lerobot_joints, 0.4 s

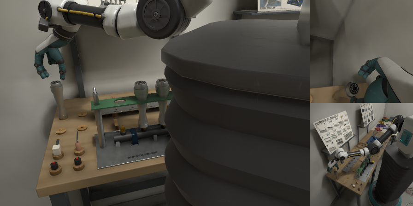R joints 44 -5 53 2 -59 -8, 672 -167 162, 1 1 -100, 99 17 1, 53, tips 15 13 125, 23 81 125, 6 81 125, -10 41 66, -22 38 59. Torso joints 462. Base. Camera 50 298 393, 42 -79 -44, -89 -46 -2
{"j1.pos": 44.0, "j2.pos": -4.7, "j3.pos": 52.6, "j4.pos": 1.5, "j5.pos": -59.2, "j6.pos": -7.8, "grip.pos": 55, "thumb_x.pos": 15.2, "thumb_y.pos": 13.0, "thumb_z.pos": 124.5, "index_x.pos": 23.4, "index_y.pos": 80.8, "index_z.pos": 125.3, "middle_x.pos": 6.5, "middle_y.pos": 81.2, "middle_z.pos": 125.4, "ring_x.pos": -9.8, "ring_y.pos": 40.7, "ring_z.pos": 65.5, "little_x.pos": -21.5, "little_y.pos": 38.5, "little_z.pos": 59.2, "t1.pos": 462.4, "forward.pos": 0.0, "left.pos": 0.0, "turn_left.pos": 0.0}

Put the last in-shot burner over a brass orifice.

{"j1.pos": 44.1, "j2.pos": -4.6, "j3.pos": 49.9, "j4.pos": 1.4, "j5.pos": -57.4, "j6.pos": -7.9, "grip.pos": 56, "thumb_x.pos": 15.2, "thumb_y.pos": 12.7, "thumb_z.pos": 124.5, "index_x.pos": 23.2, "index_y.pos": 80.2, "index_z.pos": 125.4, "middle_x.pos": 6.5, "middle_y.pos": 80.9, "middle_z.pos": 125.4, "ring_x.pos": -9.8, "ring_y.pos": 40.8, "ring_z.pos": 65.3, "little_x.pos": -21.3, "little_y.pos": 38.5, "little_z.pos": 59.2, "t1.pos": 462.4, "forward.pos": 0.1, "left.pos": 0.0, "turn_left.pos": 0.0}
